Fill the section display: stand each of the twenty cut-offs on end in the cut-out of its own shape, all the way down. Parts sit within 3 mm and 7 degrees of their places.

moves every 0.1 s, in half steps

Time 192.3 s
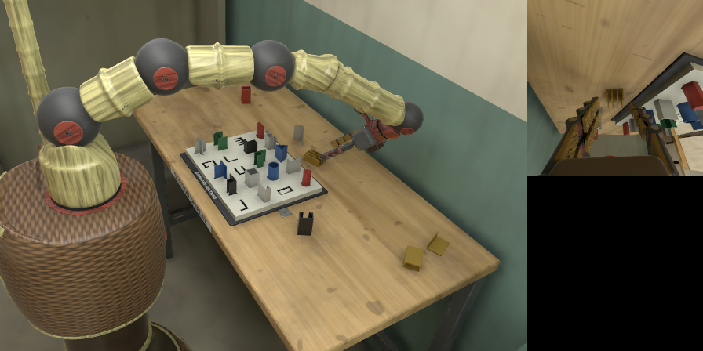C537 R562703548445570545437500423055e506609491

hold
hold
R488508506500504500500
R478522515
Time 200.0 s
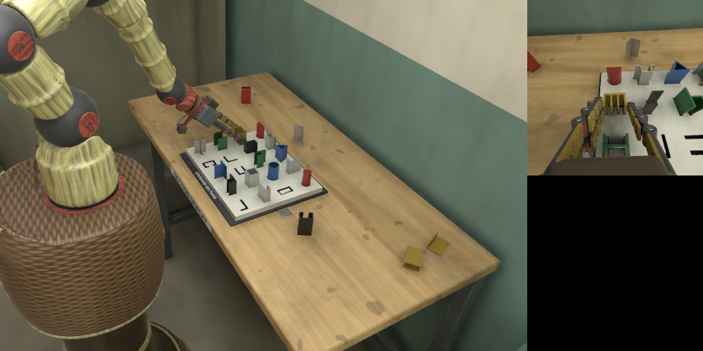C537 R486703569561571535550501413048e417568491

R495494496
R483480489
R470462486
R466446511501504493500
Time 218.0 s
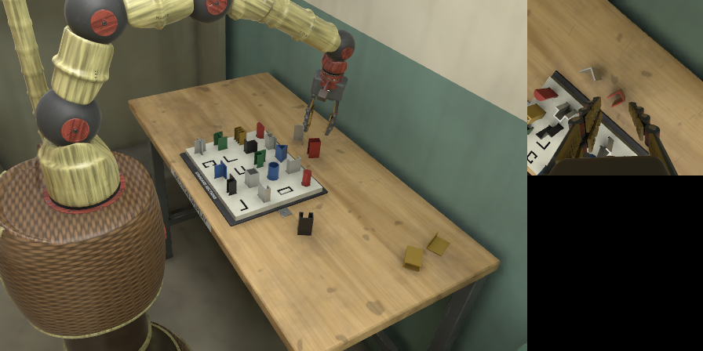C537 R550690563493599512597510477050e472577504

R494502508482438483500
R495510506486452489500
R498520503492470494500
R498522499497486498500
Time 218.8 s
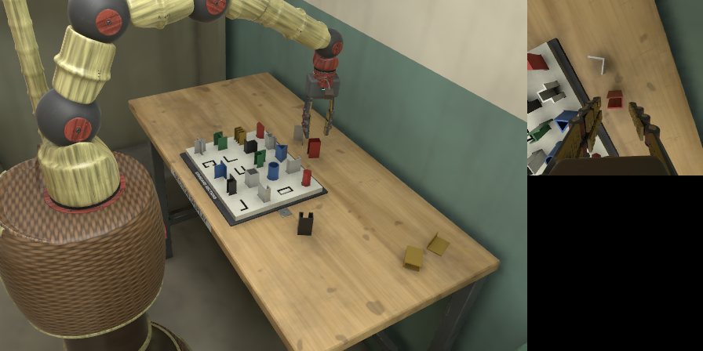C537 R550694564499600500599501513050e470579509

R498498499
R498512499
R497528500498502499500
R496542499
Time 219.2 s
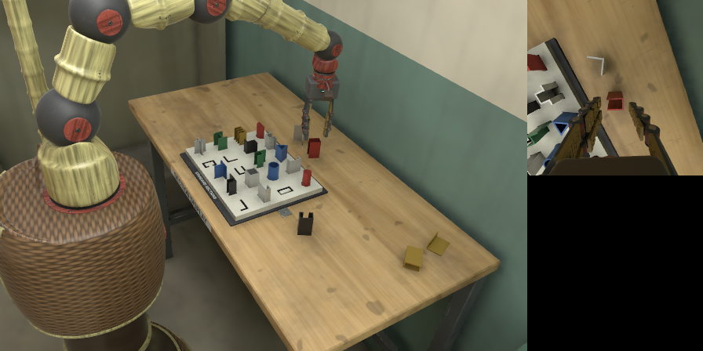C537 R550697565499600500599501512050e471581510

R498544499500500500460
R500536497501500498460
R498524496501500498460
R497508498
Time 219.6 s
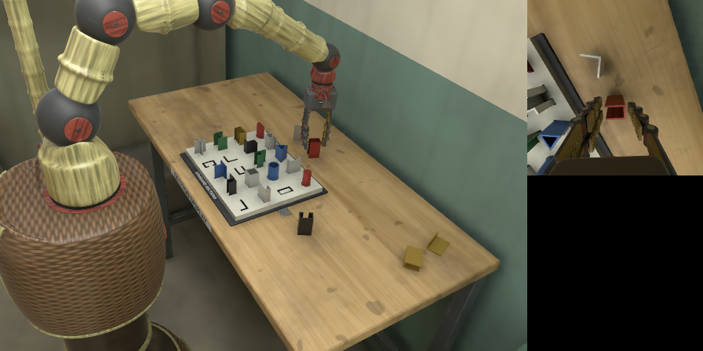C537 R550705565500600500599500512044e472585511

R497498498500500500464
hold
R500496497500500500490
R500496497500500500490
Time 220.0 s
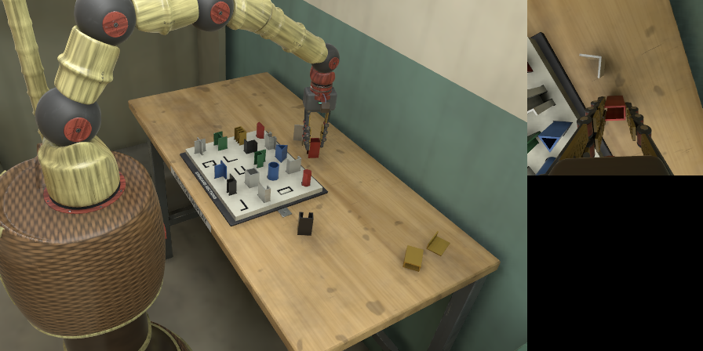C537 R549706565500600500599500512033e472585511

R500494497500500500490
R498488499
R498476499
R498460496
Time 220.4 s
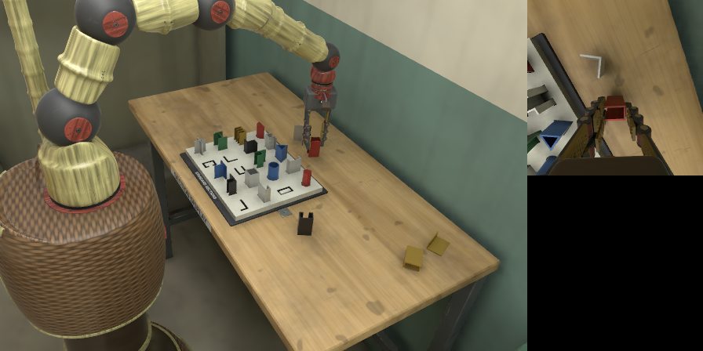C537 R549704565500600500599500512033e472584511

R498448496
R498448496
R500454497
R500470497
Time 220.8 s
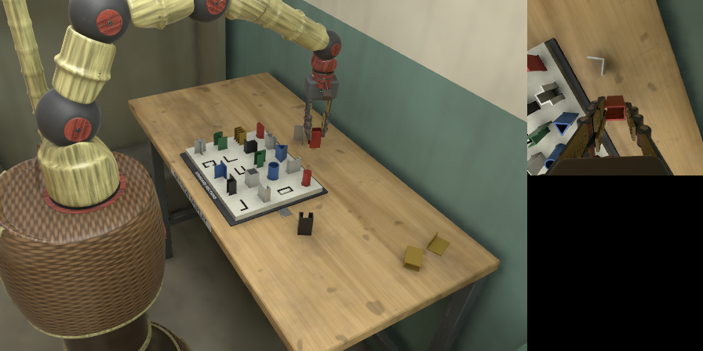C537 R549695565500600500599500512033e470579510

hold
hold
hold
hold
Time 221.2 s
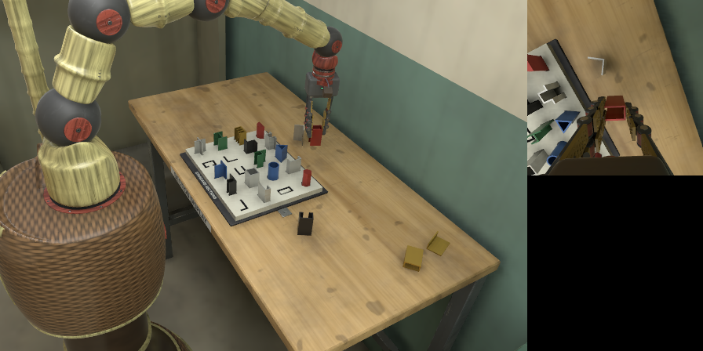C537 R550694565500600500599500512033e470579510

hold
hold
hold
R498494496
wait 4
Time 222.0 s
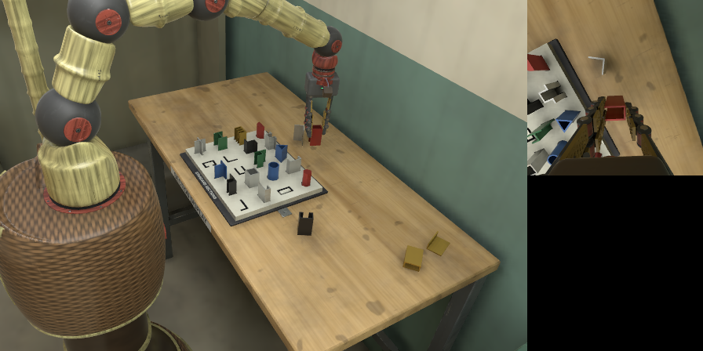C537 R549693565500600500599500512033e470578510

R491478493500504500500
R480458487500510500500
R457438473501524498500
R432436461502538501500
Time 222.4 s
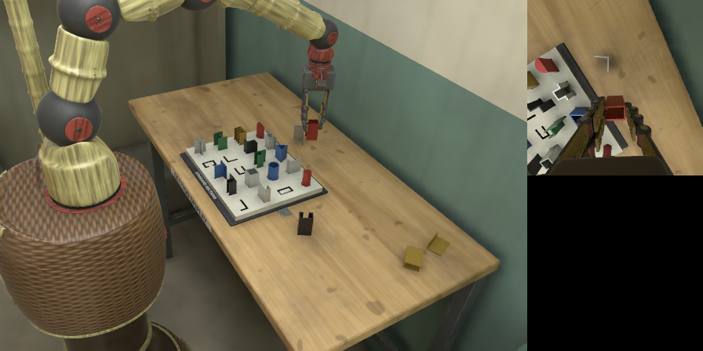C537 R544686561501600500600499501033e466572507

R409448448502552501500
R397466440499560502500
R391486438499564502500
R391494438500566503500
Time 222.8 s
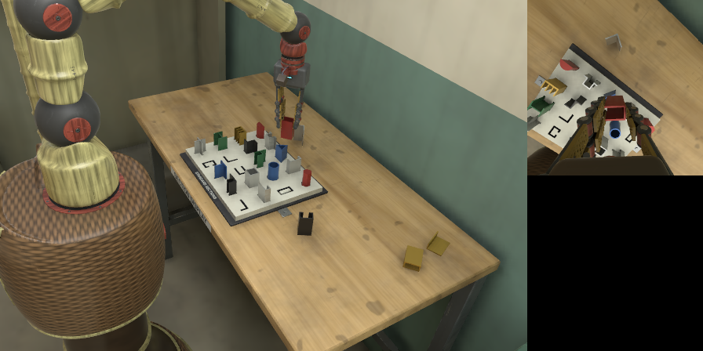C537 R524680550501600501592499461033e450559497

R389500437500566503500
R390506435500566503500
R393518438499564502500
R400530443499560502500
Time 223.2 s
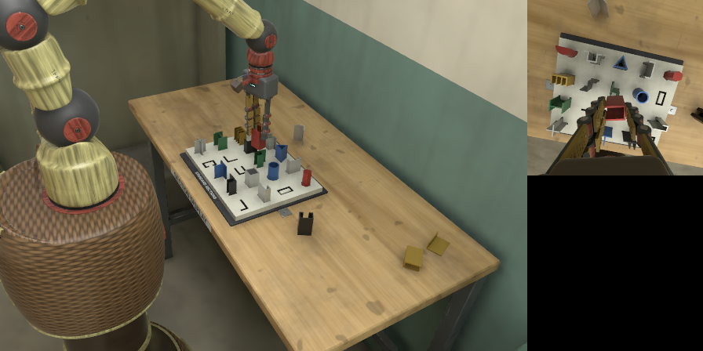C537 R503682538501600501566500425033e434551487

R420548456499546504500
R445558469500532503500
R474554482500516503500
R489542491500506500500
